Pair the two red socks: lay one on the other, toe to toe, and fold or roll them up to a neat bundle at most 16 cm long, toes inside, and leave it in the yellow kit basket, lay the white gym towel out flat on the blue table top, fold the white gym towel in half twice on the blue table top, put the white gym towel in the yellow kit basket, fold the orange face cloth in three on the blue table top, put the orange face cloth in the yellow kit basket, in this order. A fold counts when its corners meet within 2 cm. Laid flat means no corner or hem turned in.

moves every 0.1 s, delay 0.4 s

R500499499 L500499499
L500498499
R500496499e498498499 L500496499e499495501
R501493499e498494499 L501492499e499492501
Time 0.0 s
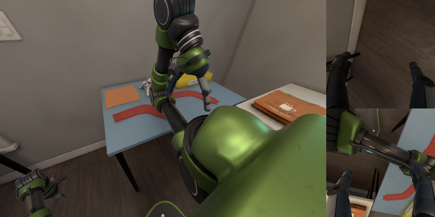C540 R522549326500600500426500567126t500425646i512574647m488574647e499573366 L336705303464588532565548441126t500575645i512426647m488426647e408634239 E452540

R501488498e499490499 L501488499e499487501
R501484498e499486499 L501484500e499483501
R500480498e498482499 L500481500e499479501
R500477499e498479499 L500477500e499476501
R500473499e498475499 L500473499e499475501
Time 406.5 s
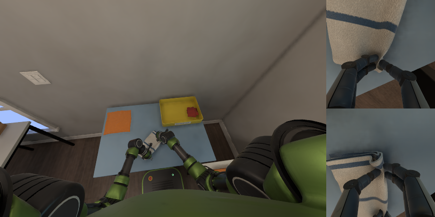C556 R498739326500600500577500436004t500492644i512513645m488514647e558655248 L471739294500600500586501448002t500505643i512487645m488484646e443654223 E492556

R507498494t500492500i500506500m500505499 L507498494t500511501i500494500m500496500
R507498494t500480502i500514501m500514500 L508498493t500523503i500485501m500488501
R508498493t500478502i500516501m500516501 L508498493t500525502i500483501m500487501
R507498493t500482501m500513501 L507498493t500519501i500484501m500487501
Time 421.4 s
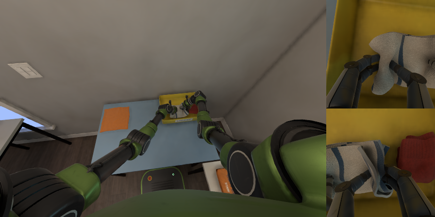C556 R556718397497598518599500513007t500477644i512501646m488501646e563636307 L520718389494591542599500513014t500524645i512491646m488494646e471633291 E492556

R494505497 L494506496
L497503497501500500500
hold
hold
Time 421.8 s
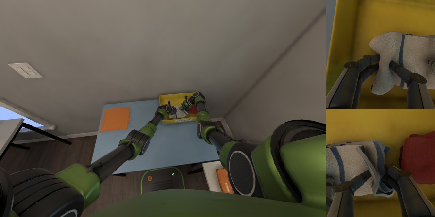C556 R554720396497598518599500513007t500477644i512501646m488501646e562636307 L518720388495591542599499513014t500524645i512491646m488494646e470634291 E492556

L499499498500500500500
hold
hold
hold
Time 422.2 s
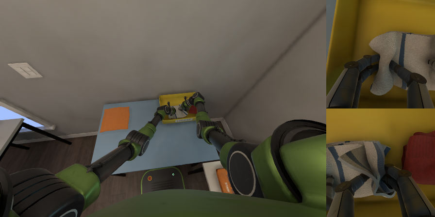C556 R553721396497598518599500513007t500477644i512501646m488501646e562636307 L517721388495591542599499513014t500524645i512491646m488494646e469634290 E492556

R501498499 L498498499
R503498499t500507498i500498498m500498498 L497498499t500493498i500503498m500502498
R504498499t500498500i500516501m500515501 L496497498t500502500i500489501m500487501
R504497499t500490501i500525501m500524500 L495497498t500510501i500478501m500476501
R505497499t500488501i500530500m500529500 Lt500511501i500477500m500474500
R505496500t500489501i500523500m500523500 L496497499t500511501i500482500m500480500
R505497499t500495501i500513500 L496497498t500505501i500492500m500490500
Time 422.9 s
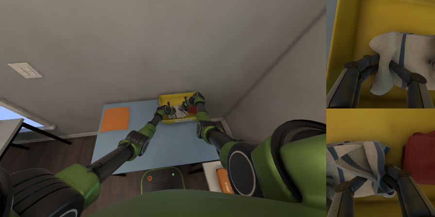C556 R554721396497598518599500513009t500477644i512503646m488502647e562636307 L517721388495591542599499513015t500524645i512490646m488493646e469635290 E492556

R504497500t500498500i500504500m500505500 L496496498t500501500m500497500
R504497499i500501500 L496496498
R504496500 L496497498
R505496500 L496497498i500501500
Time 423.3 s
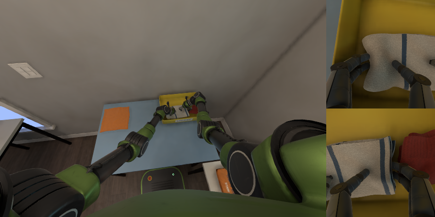C556 R556720396497598518599500513049t500465645i512532647m488531647e563636307 L516721388495591542599499513051t500535646i512466647m488467647e468636289 E492556

R504497500 L496497499
R503498499
hold
hold
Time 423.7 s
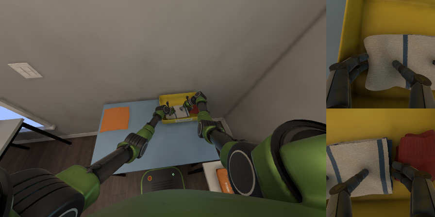C556 R557720396497598518599500513052t500464645i512534647m488534647e563636308 L515720387495591542599499513052t500535646i512465647m488466647e467637288 E492556

hold
hold
hold
R499498498
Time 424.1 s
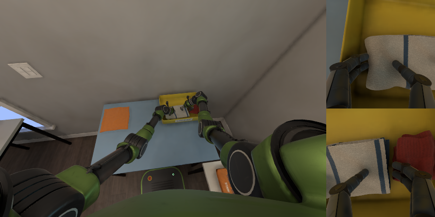C556 R559720396497598518599500513052t500464645i512534647m488534647e564635308 L514719388495591542599499513052t500535646i512466647m488466647e467637288 E492556

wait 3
R499483499t500504500i500497500m500497500 L499484498t500504500i500496500m500496500
R499467499t500503500 L499467498t500512500i500488500m500486500
R499449498t500503500 L499449498m500487500
R498441496t500504499i500496499m500496499 L495441497m500491500
R493443491499500500500t500501500i500499500m500499500 L480447493498500500500m500497500
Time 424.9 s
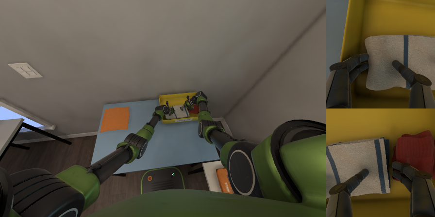C556 R558719396497598518599500513052t500464645i512534647m488534647e564636307 L514719388495591542599499513052t500535646i512466647m488466647e467637287 E492556

R487454484497500499500 L460461488495500500500
R480472476496500499500m500501500 L440485482493500500500
R475487471496500499500m500501500 L428502479491500499500
R473497468496500500500 L421514476490500499500
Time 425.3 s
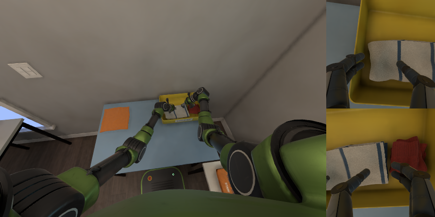C556 R558703396498598518599500513044t500469645i512530646m488530647e563640302 L513703387495591542599499513075t500546646i512455647m488454647e464642282 E492556

R473500467496500500500 L420517476490500499500
R474501467496500500500 L420518475491500500500
R474501467496500500500 L420518475491500500500
R474501467496500499500 L420518476491500500500
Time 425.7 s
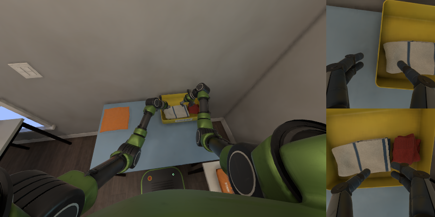C556 R552693388499599514599500513045t500468645i512531647m488531647e559644295 L493698381496594535599500513076t500547646i512454647m488454647e454646275 E492556

R474501467496500499500 L420518476490500500500
R474502468496500499500 L420519476490500500500
R474502468496500500500 L420519476490500500500
R474502468496500500500 L421518476490500499500
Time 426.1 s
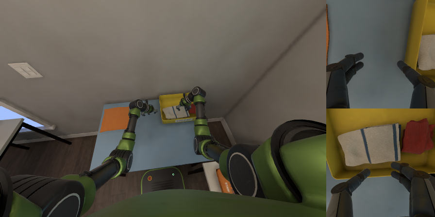C556 R544694379499599510599500513046t500468645i512531647m488531647e557647289 L469703374497597526599500513076t500547646i512454647m488454647e448648271 E492556

R474501468496500500500 L422517476490500500500
R476501470496500500500 L426517477491500500500
R479501473496500500500 L433518479492500500500
R484501478 L449519484494500500500
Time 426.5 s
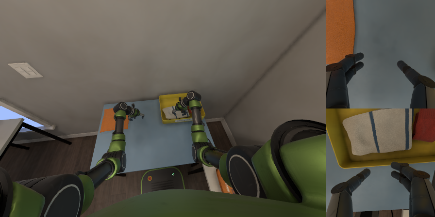C556 R535694368500600506599499513046t500468645i512531647m488531647e554650281 L442710366498599514599501512076t500547646i512454647m488454647e440649271 E492556

R489500485 L465521489495500500500
R495500491499500500500 L482524494
L493524497499500501500
L499517498
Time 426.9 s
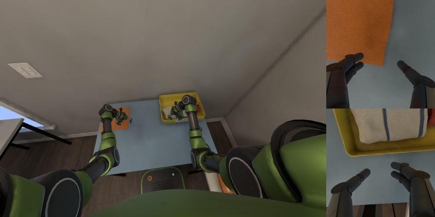C556 R527695358500600501599500513046t500468645i512531647m488531647e553652274 L416717359499600504599501512076t500547646i512454647m488453647e431646275 E492556

hold
Lm500501500
L501503499
hold
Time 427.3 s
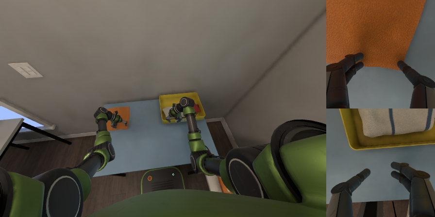C556 R524695354500600500599500513046t500468645i512531647m488531647e553653271 L407725356499600500599501512076t500547646i512454647m488453647e426642280 E492556

hold
Lm500501500
R500500500 Li500499500
R501500501
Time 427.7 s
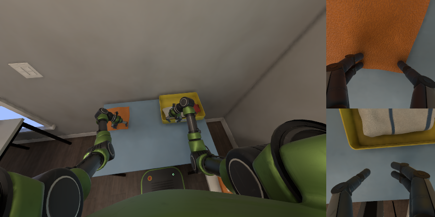C556 R524695354500600500599500513046t500468645i512531647m488531647e552653272 L407726356499600500599501512076t500547645i512454647m488453647e425642280 E492556

hold
Lm500502500
Lt500501500
R500500499
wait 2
L512503492
L524503485
L537503476
L543503471t500502501
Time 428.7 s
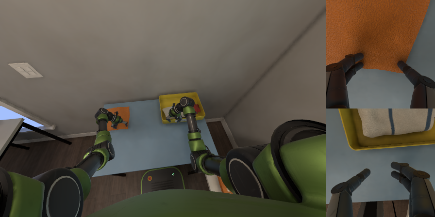C556 R524695354500600500599500513046t500468645i512531647m488531647e552653272 L407726356499600500599501512076t500547645i512454647m488454646e425642280 E492556

L547503469m500503501
L547503469t500503501
L547504469
L547504469t500504500i500501500
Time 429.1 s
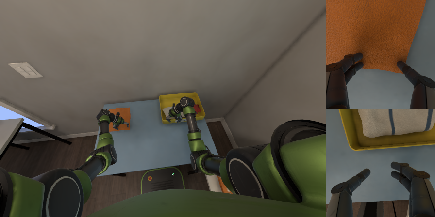C556 R524696354500600500599500513046t500468645i512531647m488531647e553653272 L412726353498600500599502512076t500546645i512453647m488453646e429646274 E492556

L547504469t500504500
L548504469t500505500i500502500m500503500
L548504468
L547505468t500505500
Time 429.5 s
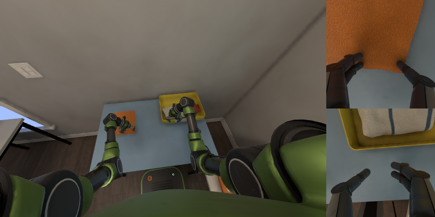C556 R524695354500600500599500513046t500468645i512531647m488531647e552653272 L427726344498600501599502512075t500545646i512453647m488454647e437652261 E492556

L547505468499500500500
L546505469i500502500
L547505468
L547505468t500505500
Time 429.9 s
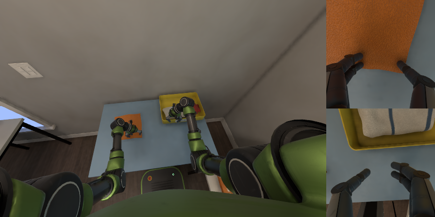C556 R524696354500600500599500513046t500468645i512531647m488531647e552653272 L442726335498600501599502512075t500546646i512453647m488454647e443654249 E492556

L547505468m500502500
L546505468
L541505471
L535505474
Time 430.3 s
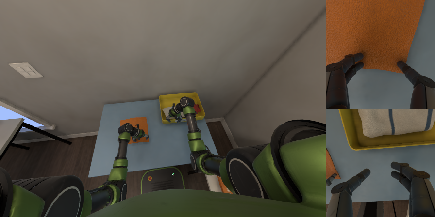C556 R524696354500600500599500513046t500468645i512531647m488531647e552653272 L458726325498600500599502513075t500547646i512454646m488454647e445655238 E492556

L523504482m500503500
L513502489
L505496494
L502487496
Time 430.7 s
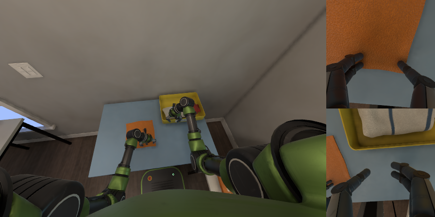C556 R524696355500600500599500513046t500468645i512531647m488531647e552653272 L473726316498600500599502513076t500547646i512454646m488454647e444654230 E492556

L501476497
L501468498t500499500i500499500m500499500
L501475499t500497500m500498500
L500486499t500496500
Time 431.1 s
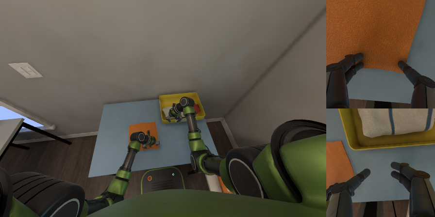C556 R524696354500600500599500513046t500468645i512531647m488531647e552653272 L478726312498600500599502513077t500550646i512455647m488455647e443654227 E492556

hold
hold
hold
hold
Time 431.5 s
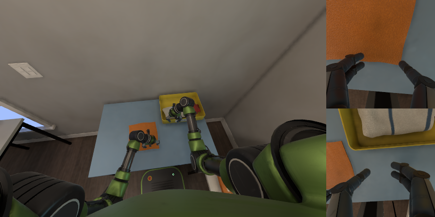C556 R524695354500600500599500513046t500468645i512531647m488531647e552653272 L478717312498600500599502513078t500550646i512455647m488456647e442654225 E492556

hold
L501500499
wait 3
R487503499t500501500i500499500m500499500 L496500500500499500500t500496500i500504500m500504500
R472507499 L491500500t500488500i500512500m500512500
